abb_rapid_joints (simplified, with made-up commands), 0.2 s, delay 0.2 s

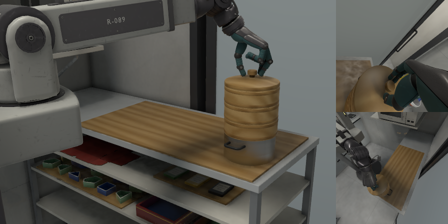R joints 2 94 57 -22 -64 39, 682 -74 276, 0 0 -100, 80 -60 0, 35, tips 15 22 122, 24 73 123, 6 72 122, -7 29 67, -17 31 59. Torso joints 696. Base. Camera -195 -826 523, 57 76 -31, 79 -61 -2
MoveAbsJ [2.2,94.3,56.9,-22.4,-64.3,39.1], v10, fine, tool0;
g_MoveTo 35.1;
Set_thumb [14.8,22.2,122.2];
Set_index [24.3,72.7,122.8];
Set_middle [6.2,72.0,122.5];
Set_ring [-7.4,28.8,66.9];
Set_little [-17.4,31.0,59.3];
Set_torso [696.5];
Set_base [0.0,0.0,0.0];

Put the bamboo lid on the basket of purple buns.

MoveAbsJ [2.2,95.4,57.6,-22.1,-65.4,38.6], v60, fine, tool0;
g_MoveTo 37.5;
Set_thumb [14.9,20.3,122.2];
Set_index [24.3,73.7,122.5];
Set_middle [6.2,73.7,122.5];
Set_ring [-8.1,30.4,75.6];
Set_little [-17.4,32.0,69.1];
